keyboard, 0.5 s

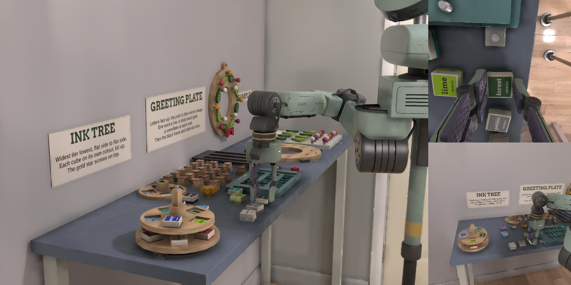R 132 418 1396, 0 100 0, 92 0 -39, 33. Camera 450, 0 19 98, 100 0 0

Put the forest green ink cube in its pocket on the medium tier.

> a35 r53 s45 e4 x16
